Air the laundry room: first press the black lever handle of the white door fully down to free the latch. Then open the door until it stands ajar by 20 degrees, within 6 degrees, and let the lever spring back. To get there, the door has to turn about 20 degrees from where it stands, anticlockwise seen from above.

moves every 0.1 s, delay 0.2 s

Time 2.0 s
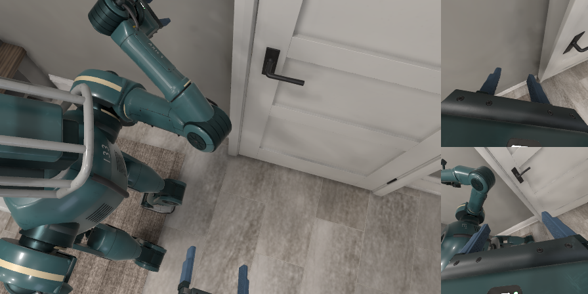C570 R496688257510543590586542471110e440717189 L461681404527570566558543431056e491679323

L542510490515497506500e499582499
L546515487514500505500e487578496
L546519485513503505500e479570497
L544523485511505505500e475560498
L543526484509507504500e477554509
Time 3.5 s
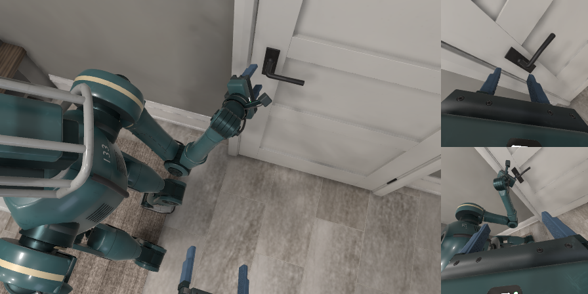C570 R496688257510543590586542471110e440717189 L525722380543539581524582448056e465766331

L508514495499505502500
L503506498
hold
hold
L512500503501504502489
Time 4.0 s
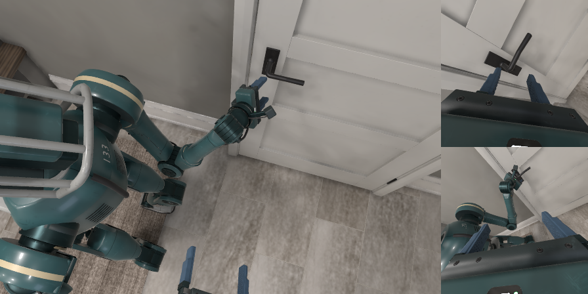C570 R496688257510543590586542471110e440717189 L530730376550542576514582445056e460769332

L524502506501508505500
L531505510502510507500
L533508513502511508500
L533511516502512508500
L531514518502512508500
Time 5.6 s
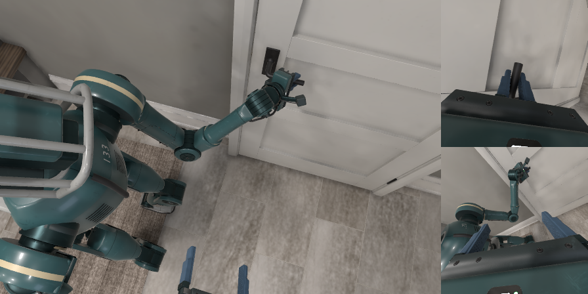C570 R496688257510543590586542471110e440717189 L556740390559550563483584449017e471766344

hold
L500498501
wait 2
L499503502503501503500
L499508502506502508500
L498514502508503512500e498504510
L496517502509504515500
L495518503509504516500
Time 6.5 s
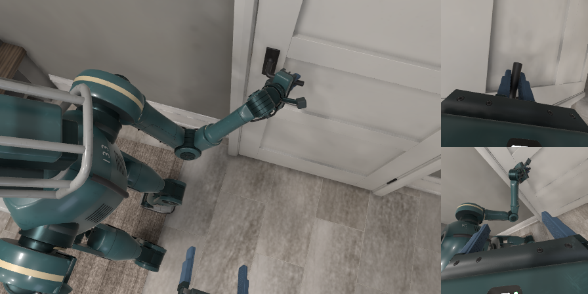C570 R496688257510543590586542471110e440717189 L556742390557551564475585454016e472766345

L494518503508504516500
L492518503507505516500
L491518504507506516500
L490517504507506516500
L489516504506505515500
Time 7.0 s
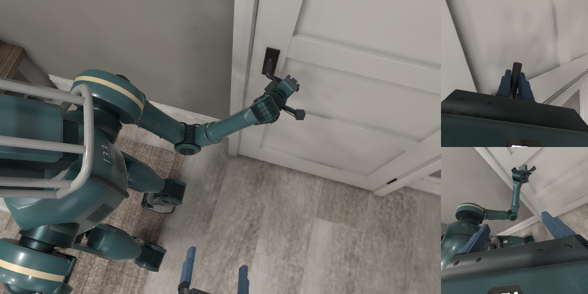C570 R496688257510543590586542471110e440717189 L554749390547556568445579472016e471767350

L489513504504504512500
L490511503503503509500
L492507500501501505500
L493505495501500501500
L492505485501499500500
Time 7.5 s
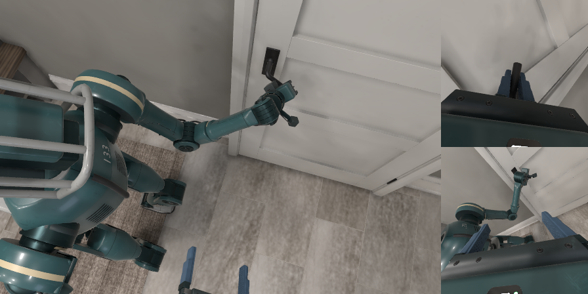C570 R496688257510543590586542471110e440717189 L551754391540560569426566486016e470768353

L490505476502499499500
L490504467504499499500e489505488
L489504461505499499500e489504486
L490504454505499499500e489503481
L491504449505499499500e491500477
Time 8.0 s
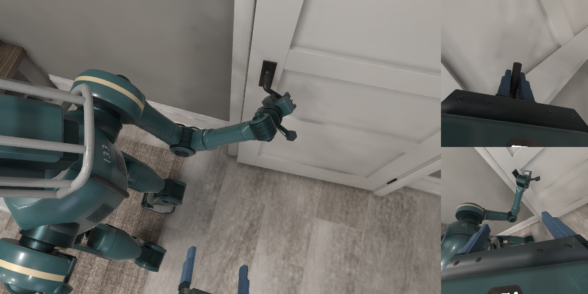C570 R496688257510543590586542471110e440717189 L549754379541555573427567489016e468769349

L493504447506499499500e493498477
L495504447507499499500
L497504451506500499500
L498504456505500499500
L498504465505499498500
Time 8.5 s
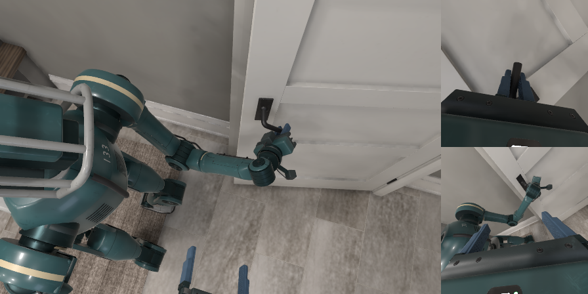C570 R496688257510543590586542471110e440717189 L547753352541546579428569497016e466767337

L498504472505500498500
L497505480503500499500
L497505486502499499500
hold
L495505497
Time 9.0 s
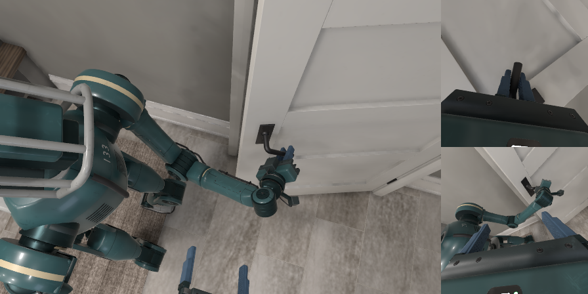C570 R496688257510543590586542471110e440717189 L548753336541541582428569502017e467762327

hold
hold
L498502499503500493536
L501498499505499488500e498507509
L504494499506500484500
L507490500506500483500
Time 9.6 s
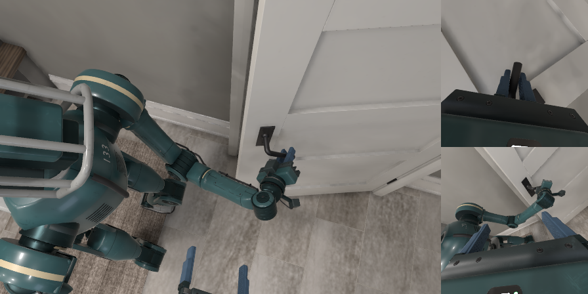C570 R496688257510543590586542471110e440717189 L549752335543536583432573503024e467762327

L507489500506501483500
L506489500506502484500
L505488500506502484500
L505487500506502484500
L504487499506503484500
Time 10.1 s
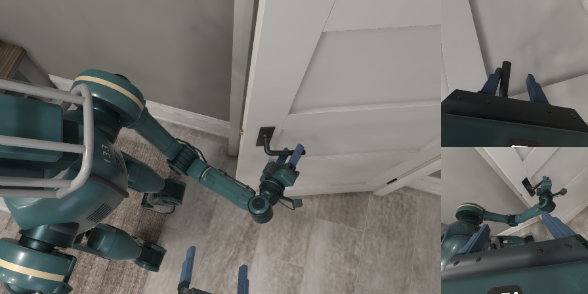C570 R496688257510543590586542471110e440717189 L552746335551512585458590513053e468764332

L502487498506504484500
L497488493506505484500
L491490485506505486540e498503508
L482496474503502491540e495501496
L474504465501500497540e490501483
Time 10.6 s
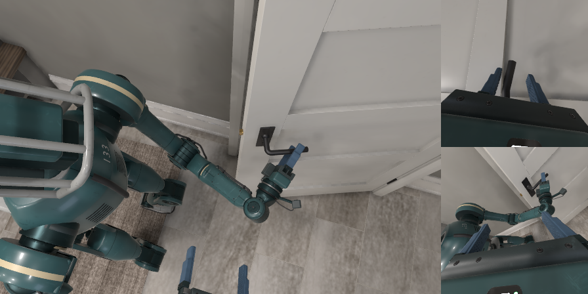C570 R496688257510543590586542471110e440717189 L552739333557486581488596525053e468766337

L469505461500500500540e486501478
L468503463500500500537e485499479
L472501470
L479500477
L489500488
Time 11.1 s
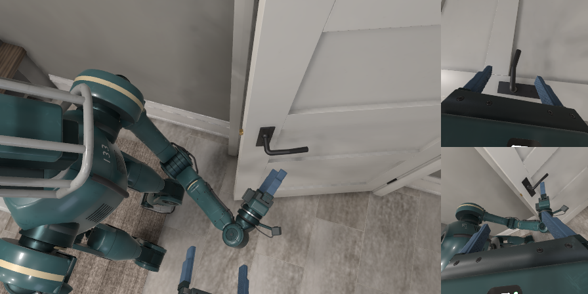C570 R496688257510543590586542471110e440717189 L537740314557481580494596527095e462767330

hold
L500500500
L500500500
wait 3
L500501500
hold
hold
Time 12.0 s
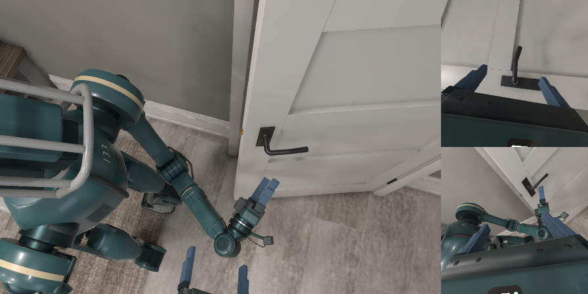C570 R496688257510543590586542471110e440717189 L533740310557481580494596527110e459766326

hold
hold
hold
hold
hold
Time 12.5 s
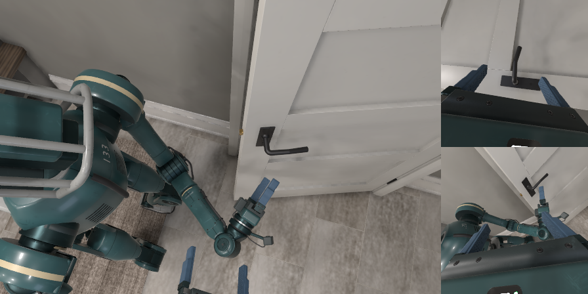C570 R496688257510543590586542471110e440717189 L533740310557481580494596527110e459766326

hold
hold
hold
hold
hold
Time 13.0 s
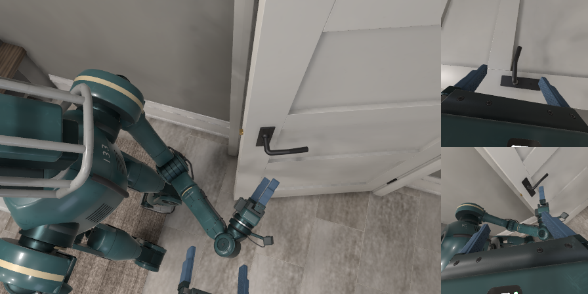C570 R496688257510543590586542471110e440717189 L533740310557481580494596527110e459766326

done
